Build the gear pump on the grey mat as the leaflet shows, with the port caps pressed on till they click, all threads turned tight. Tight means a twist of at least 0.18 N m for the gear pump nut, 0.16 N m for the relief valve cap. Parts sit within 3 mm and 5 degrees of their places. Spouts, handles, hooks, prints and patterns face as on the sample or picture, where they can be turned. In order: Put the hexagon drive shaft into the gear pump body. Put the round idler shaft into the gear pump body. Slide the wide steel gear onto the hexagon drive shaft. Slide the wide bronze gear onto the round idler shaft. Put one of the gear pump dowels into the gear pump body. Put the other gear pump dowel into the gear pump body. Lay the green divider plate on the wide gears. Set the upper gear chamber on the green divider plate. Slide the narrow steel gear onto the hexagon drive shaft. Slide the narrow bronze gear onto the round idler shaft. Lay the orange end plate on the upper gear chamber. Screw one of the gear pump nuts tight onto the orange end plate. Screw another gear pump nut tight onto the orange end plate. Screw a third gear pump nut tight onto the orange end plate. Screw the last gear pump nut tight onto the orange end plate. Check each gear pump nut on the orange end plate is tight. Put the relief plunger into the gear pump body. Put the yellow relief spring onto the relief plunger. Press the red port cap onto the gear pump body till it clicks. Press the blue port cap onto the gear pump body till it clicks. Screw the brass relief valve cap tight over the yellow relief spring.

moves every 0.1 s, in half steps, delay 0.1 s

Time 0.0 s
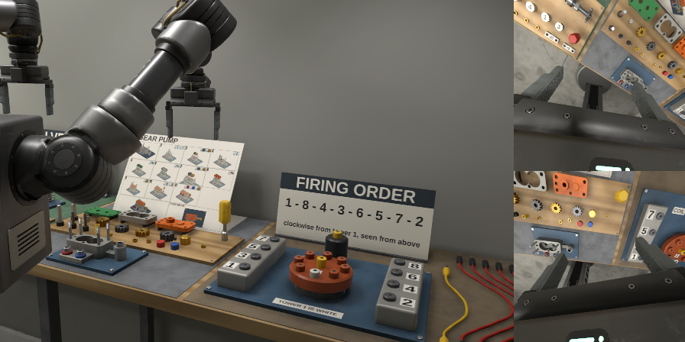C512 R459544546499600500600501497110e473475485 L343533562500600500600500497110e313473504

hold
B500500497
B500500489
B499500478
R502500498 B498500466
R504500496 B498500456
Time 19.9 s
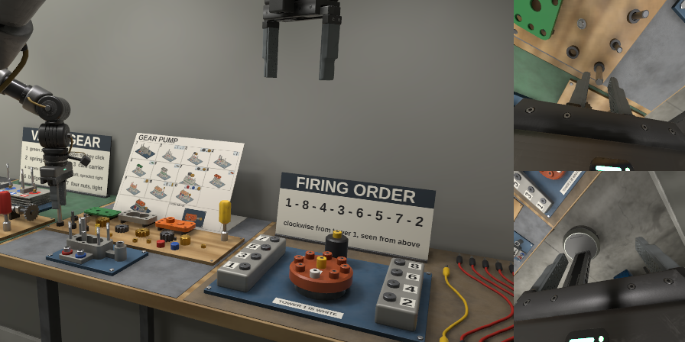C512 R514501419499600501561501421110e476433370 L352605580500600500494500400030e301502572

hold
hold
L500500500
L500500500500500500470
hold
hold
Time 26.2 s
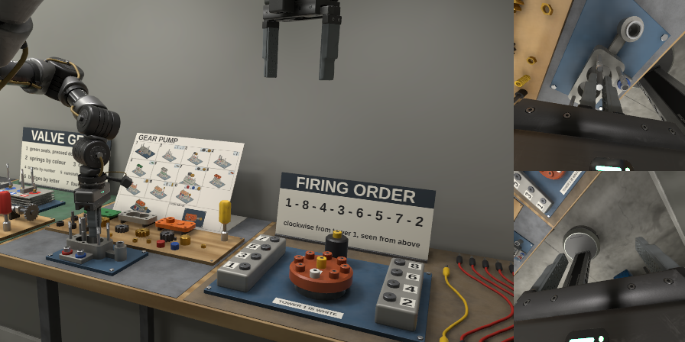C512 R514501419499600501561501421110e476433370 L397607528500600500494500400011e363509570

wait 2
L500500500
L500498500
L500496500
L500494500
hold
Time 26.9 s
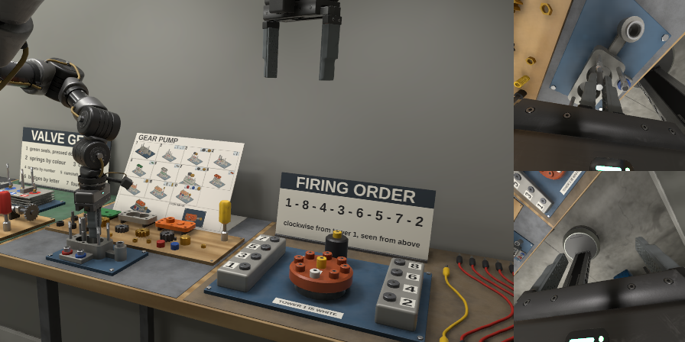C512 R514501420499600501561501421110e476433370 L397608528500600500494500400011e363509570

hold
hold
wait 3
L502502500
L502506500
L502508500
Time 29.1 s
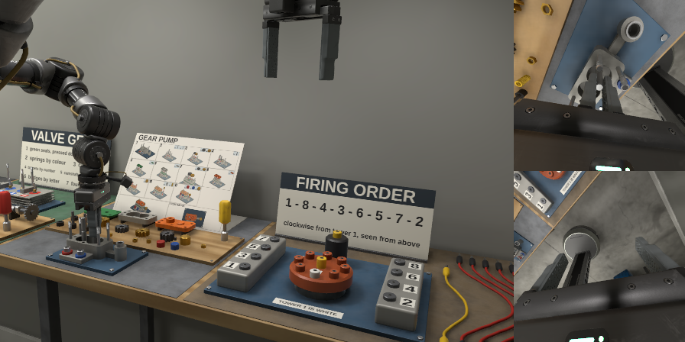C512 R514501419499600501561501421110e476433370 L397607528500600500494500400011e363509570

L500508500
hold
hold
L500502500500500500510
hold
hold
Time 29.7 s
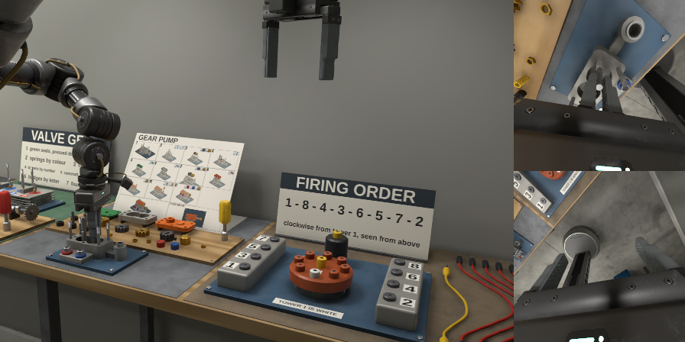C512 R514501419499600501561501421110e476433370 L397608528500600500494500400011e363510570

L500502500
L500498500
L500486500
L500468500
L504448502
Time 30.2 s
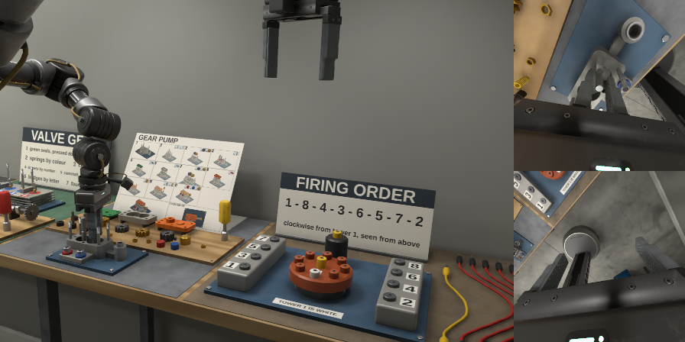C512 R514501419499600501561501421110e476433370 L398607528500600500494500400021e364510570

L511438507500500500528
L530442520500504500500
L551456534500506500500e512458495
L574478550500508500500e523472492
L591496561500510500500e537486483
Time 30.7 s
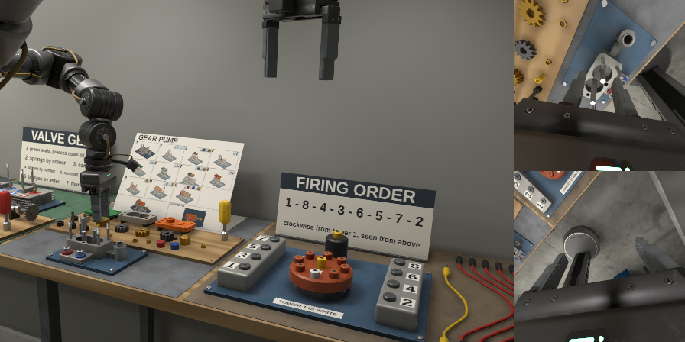C512 R514501419499600501561501421110e476433370 L403595532500600500492500400048e364500570

L599514568500512500500
L601526568500512500500
L597538566500510500500
L593546564502510500500
L580552555502510498500
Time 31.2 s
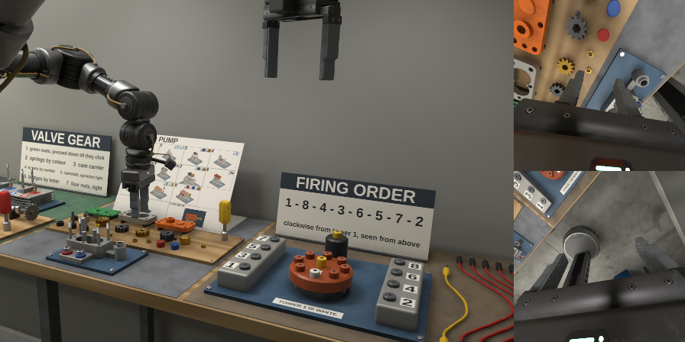C512 R514501420499600500561501421110e476433370 L423597545500600499484499401049e374501565

L567550543502508498500e555532462
L542546529e540530471
L525536516e526520478
L507522507e511514491
hold
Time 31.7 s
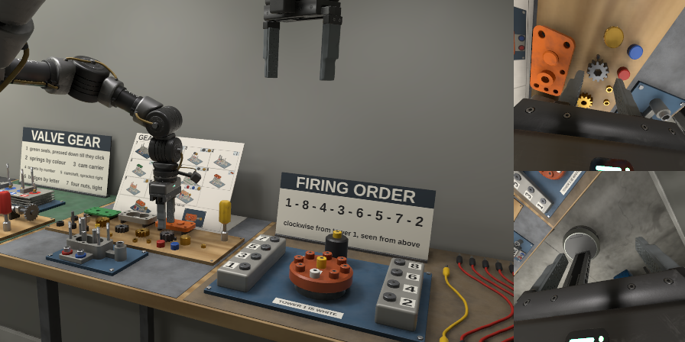C512 R515501419499600501561501421110e476433370 L439609556500600500478499402049e386508558

L498502500500502500500
hold
hold
hold
L500512500
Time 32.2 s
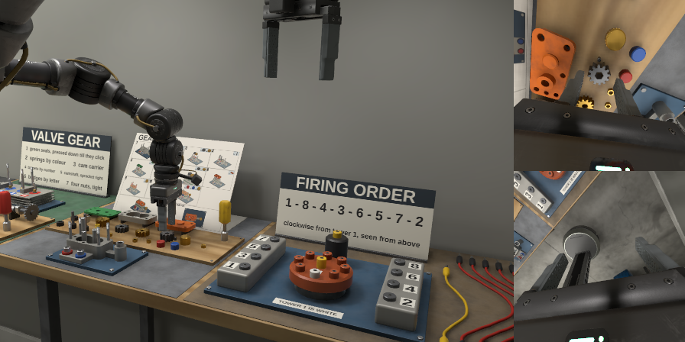C512 R514501419499600501561501421110e476433370 L439610556500600500478500403049e387509557

L500524500
L500530500
L500526502
hold
hold
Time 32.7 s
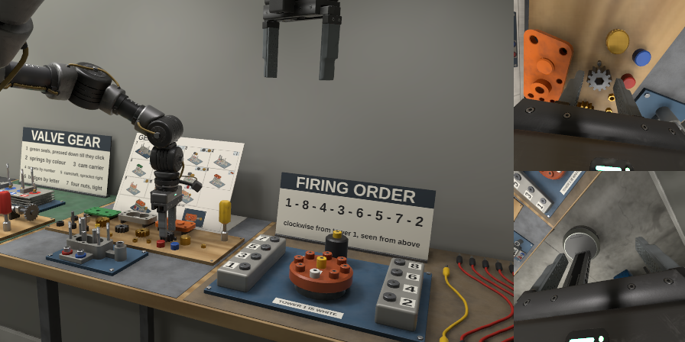C512 R514501420499600501561501421110e476433370 L439615556500600500477500403049e387512556

L500500498
L500500498500500498460
L500500500500500500460
L500500502500500500460
L500500500500500500490
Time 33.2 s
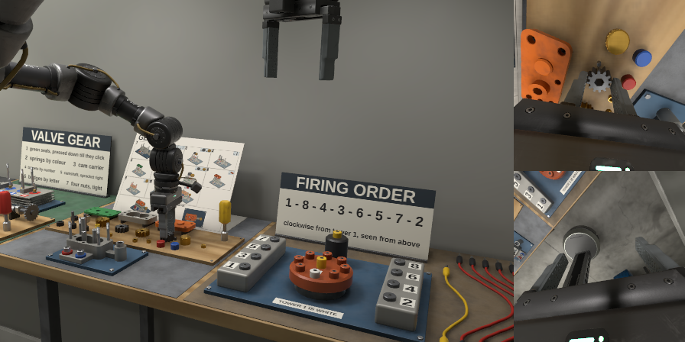C512 R514501419499600501561501421110e476433370 L439616556500600500477500403039e387513556

L500500500500500500490
L500500500500500500490
hold
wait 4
L500486500
L496470498
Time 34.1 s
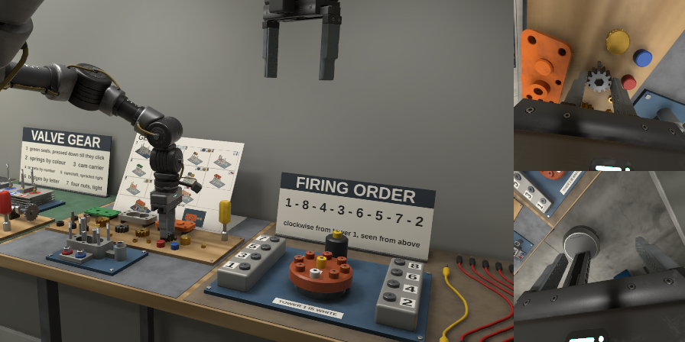C512 R514501419499600501561501421110e476433370 L439616556500600500477500403039e387513556

L485454493500498500500
L465450483
L442442471500496500500
L419438461500496500500e434450545
L405436454500496500500
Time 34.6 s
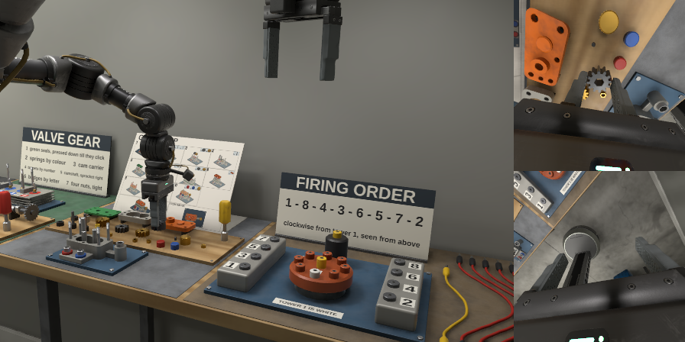C512 R515501419499600501561501421110e476433370 L432605553500600500479500402039e381506561

L398438450500496502500
L396444448498494502500
L394448447498494502500
L394454447498494500500e432474523
L394462447e443478515
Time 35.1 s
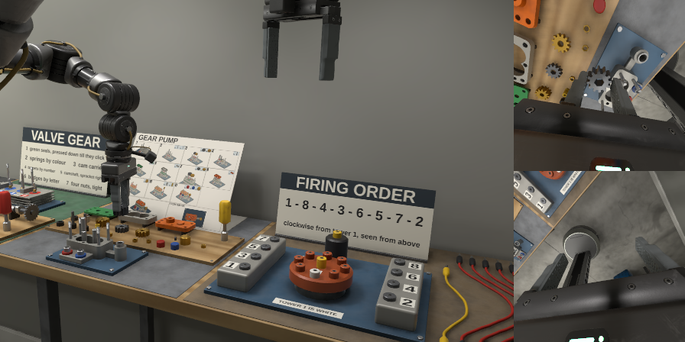C512 R514501419499600501561501421110e476433370 L408591541501600500483500401039e364497570

L403478452500496502500e457484513
L419494459500496502500
L448512474
L471520484
L491516493
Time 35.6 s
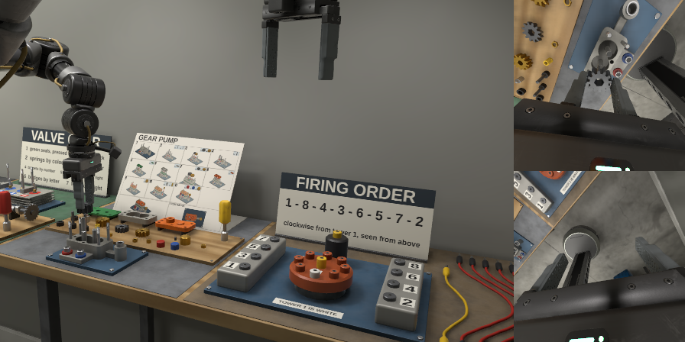C512 R514501419499600501561501421110e476432370 L390588532501600500486501401039e354495573

L496508498
hold
hold
hold
hold
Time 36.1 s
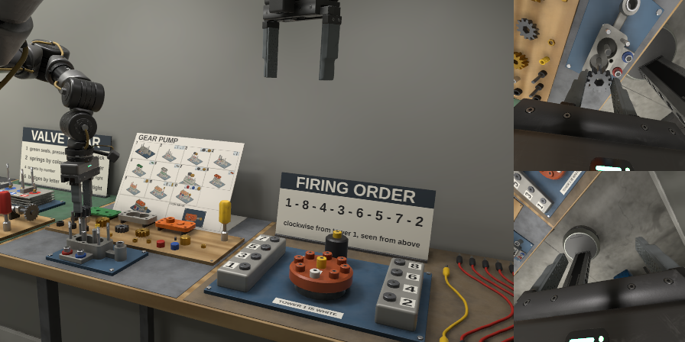C512 R514501419499600501561501421110e476433370 L389591532500600500486500401039e353497573

L500502500
L500506500
L500510500
L500512500
L500512500
L500512500
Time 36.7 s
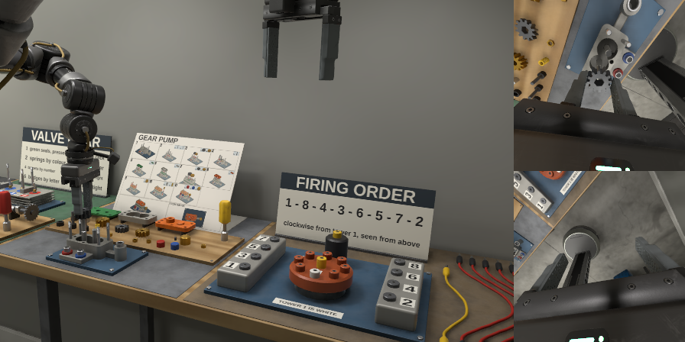C512 R514501420499600501561501421110e476433370 L389592532500600500486500401039e354498573

L500512500
L500512500
L500512498
L500512498
L498512498
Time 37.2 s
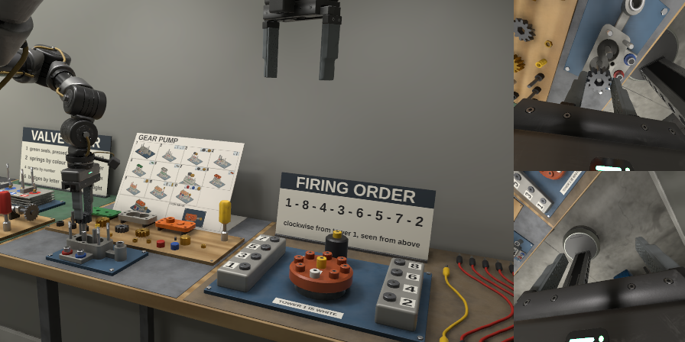C512 R514501420499600501561501421110e476433370 L389595532500600500486500401039e354500573

L500512500
L500512500
L500512500
L500512500
L500512500
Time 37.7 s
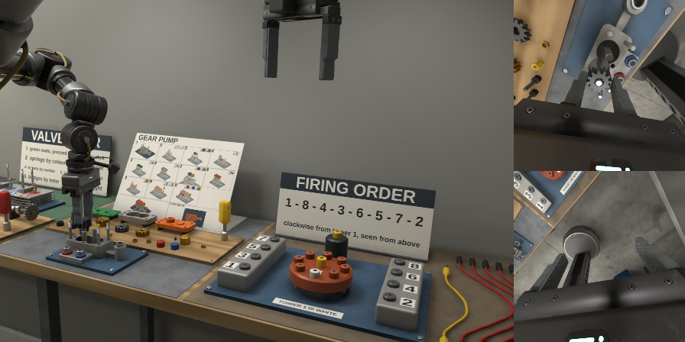C512 R514501420499600501561501421110e476433370 L389599532500600500486500401039e354503573

L500512500
L498512500
L500512500
L500512500
L500512500
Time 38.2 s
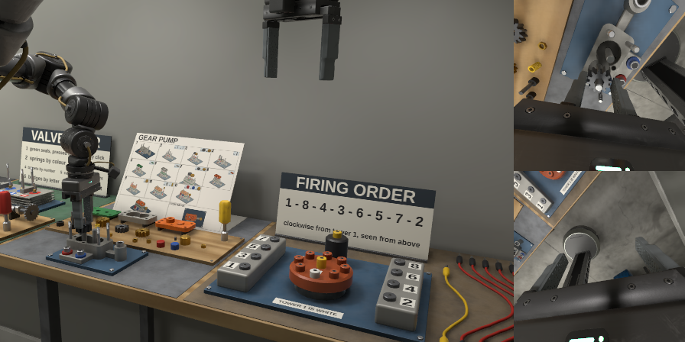C512 R514501420499600501561501421110e476433370 L389602532500600500486500401039e354506573

L500512500
L500512498
L500512498
L500512500
L500512500
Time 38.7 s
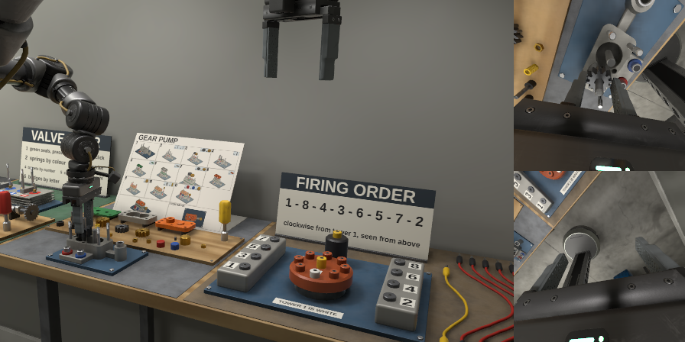C512 R514501420499600501561501421110e476433370 L389605532500600500486500401039e354508573

L500512500
L498512500
L498512500
L498512500
L500512500e504504498
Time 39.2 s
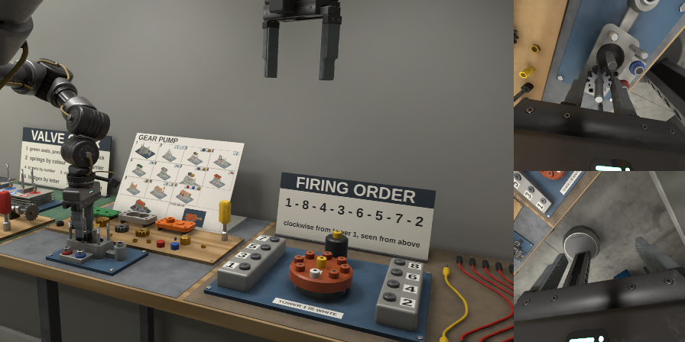C512 R514501420499600501561501421110e476433370 L389608532500600500486500401039e354510573

L500512500e504504498
L500510500e504504498
L500504500
hold
hold
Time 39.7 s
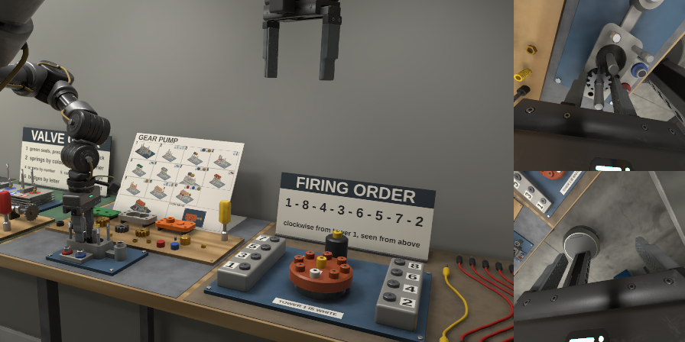C512 R514501419499600501561501421110e476433370 L389611532500600500486500401039e355512572

L500500500500500500510
L500500500500500500508
hold
hold
L500498500
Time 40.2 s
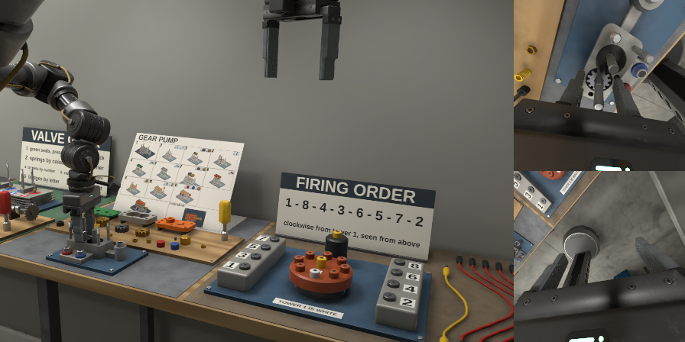C512 R514501419499600501561501421110e476433370 L389611532500600500486500401047e355512572

L500484500
L500466500
L500440500
L498424500
L500424504
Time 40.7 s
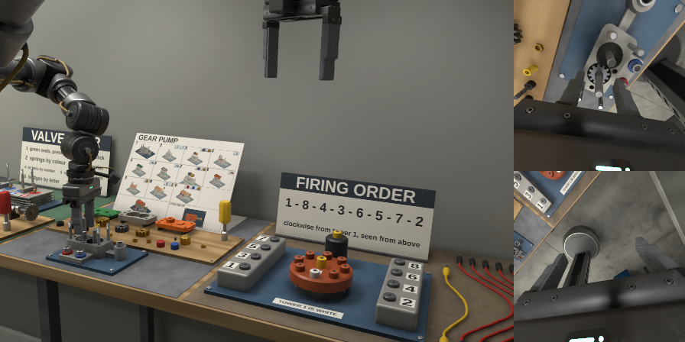C512 R514501420499600500561501421110e476433370 L389605532500600500486500401047e354508573

L499438512500498500500
L495460538
L493480564500496502500e447474512
L491502594500494502500e433488513
L487518611500492500500e431500509
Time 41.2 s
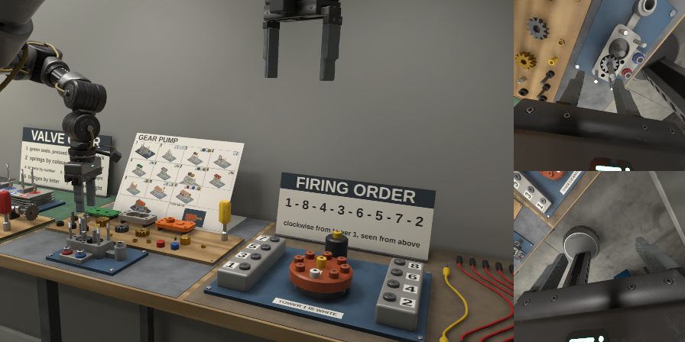C512 R514501419499600501561501421110e476433370 L389592540500600500488500401047e348498575

L486530619500492500500
L487538617500494500500
L489544615500494500500
L487550609500494500500
L490552600502494498500
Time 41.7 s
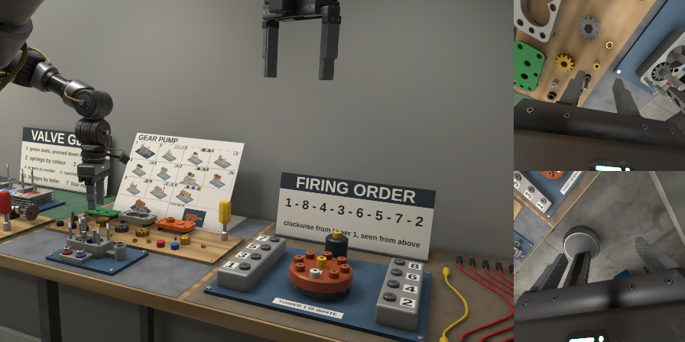C512 R514501419499600501561501421110e476433370 L386600567500600499493499400047e334500576

L491550584502494498500
L493542558
L497532534
L499518514
L502506504
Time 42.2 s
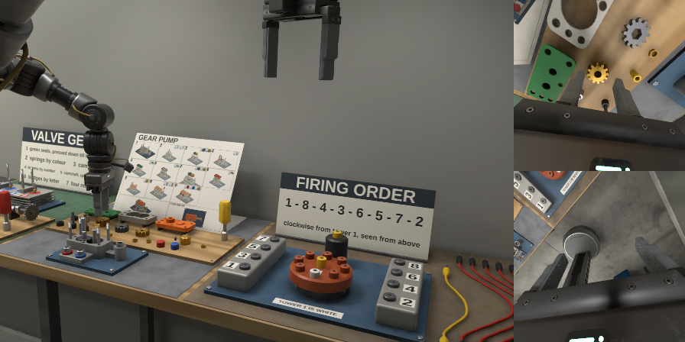C512 R514501420499600501561501421110e476433370 L384610582500600500497500400047e333506576

hold
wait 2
L500512500
L500524500e510506499
L500530500
L500524500
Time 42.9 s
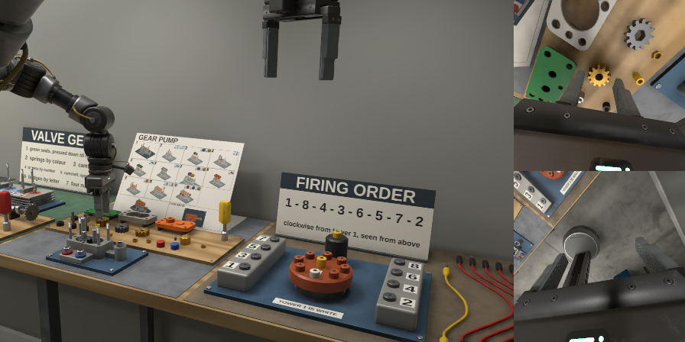C512 R514501419499600501561501421110e476433370 L384611583501600500497500400047e334508576

hold
hold
L500500500
L500500498500500500460
L500500498500500500460
L500500500500500500460
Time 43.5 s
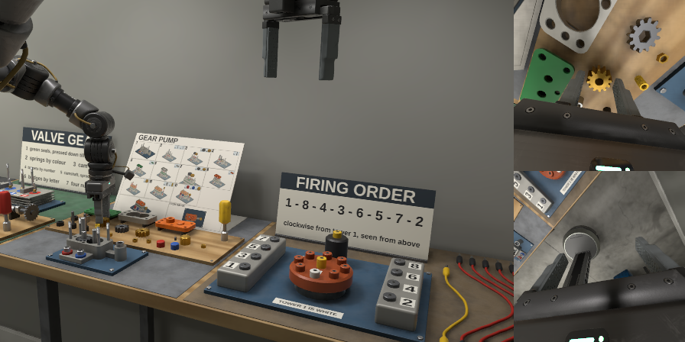C512 R514501419499600501561501421110e476433370 L384616583501600500497500400046e335509576

L500500500500500500490
L500500500500500500490
L500500500500500500490
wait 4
L500486494
L503468484500502500500
L509444463500508500500
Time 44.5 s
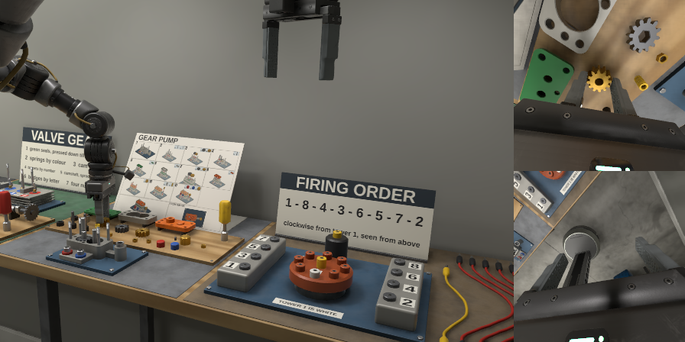C512 R514501420499600501561501421110e476433370 L384615582500600500497500400039e335509576

L515430437500512500500
L521424415500516502500
L524426402500518502500
Re498500500 L529432394500520500500e536462497
L529436388498522500500e546460496
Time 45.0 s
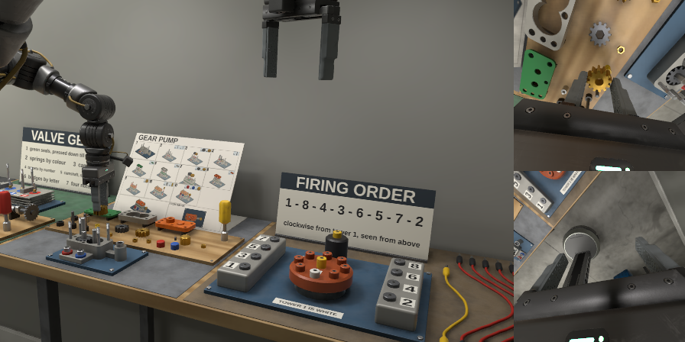C512 R514501419499600500561501421110e476433370 L388600568500600500487500401039e335501576

L529444384498524500500
L527454384498524502500
L527474386500522502500
L527492394500520500500
L521520413500516500500
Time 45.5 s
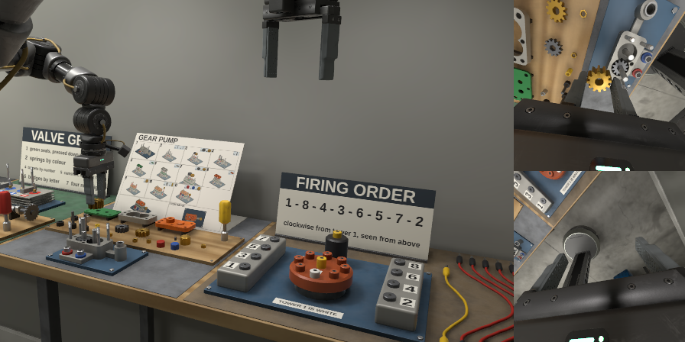C512 R514501419499600500561501421110e476433370 L394588542500600500469500405039e350495574

L515540439498512500500e560530483
L507546466e539532487
L503540486
L500522496
hold
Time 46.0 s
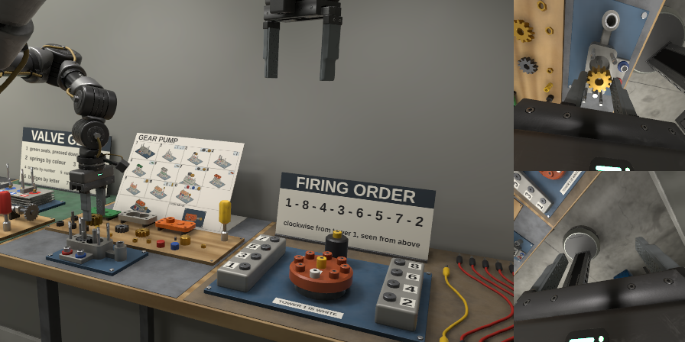C512 R515501420499600500561501421110e476433370 L397596528500600500461500408039e363500571

hold
hold
L500502500
L500506500
L500510500
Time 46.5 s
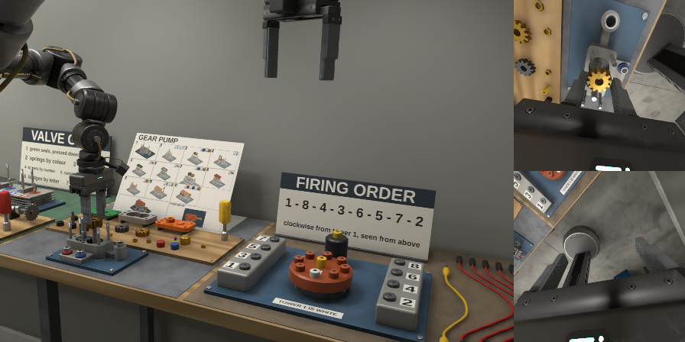C512 R514501419499600501561501421110e476433370 L398597528500600500461500408039e363501571

L500510500
L500510500
L500512500
L500512500
L498512500500502500500
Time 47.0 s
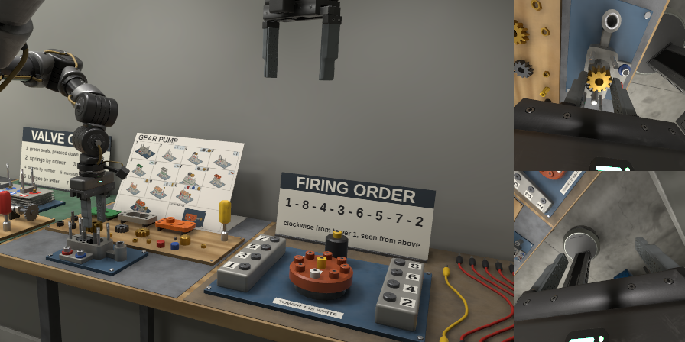C512 R514501419499600501561501421110e476433370 L398600528500600500461500408039e363503570

L498512500
L500512498
L500512498
L500512500
L500512500
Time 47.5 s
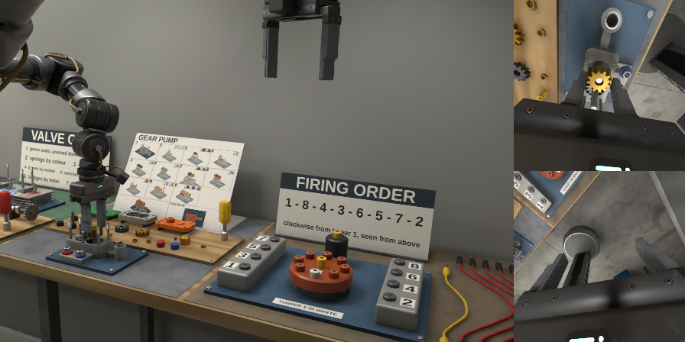C512 R514501420499600501561501421110e476433370 L397603528500600500461500408039e364506570

L500512500
L500510500
L498512500
L500512500
L500512500
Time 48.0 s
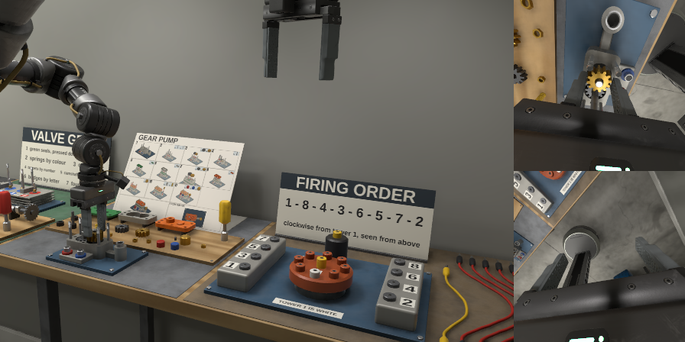C512 R514501420499600501561501421110e476433370 L397606528500600500461500408039e364508570

L500512500
L500512500
L500512500
L500510500
L498508498
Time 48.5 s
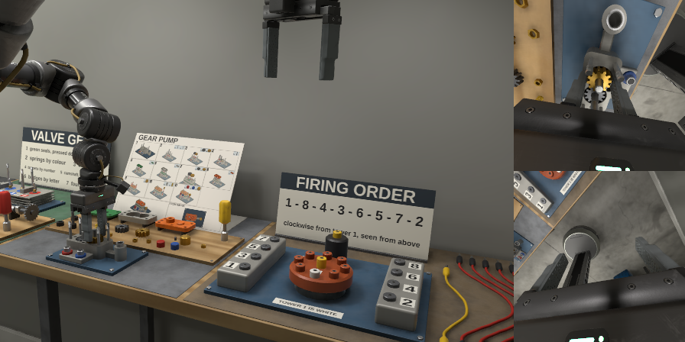C512 R514501420499600501561501421110e476433370 L398609528500600500461500408039e364511570

hold
L500502500
hold
hold
hold
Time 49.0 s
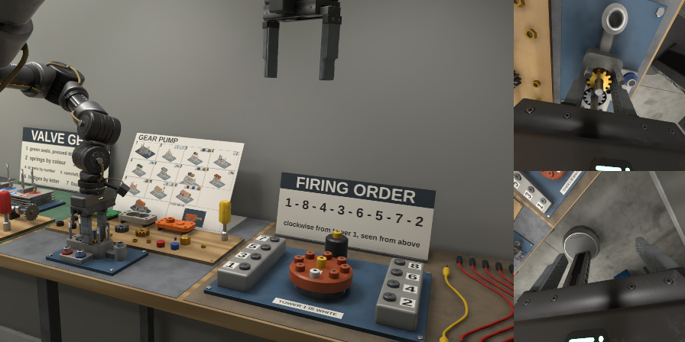C512 R514501420499600501561501421110e476433370 L397610528500600500461500408039e364512570

L500498500500500500510
L500498500500500500508
hold
hold
L498496500
L498484500
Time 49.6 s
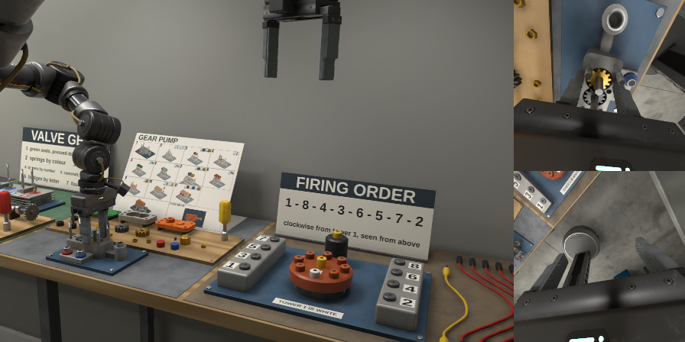C512 R514501419499600501561501421110e476433370 L398610528500600500461500408047e364512570

L500466500
L500442500e502452502
L498428502500502500479
L491428511500506500500
L482440525500512500500
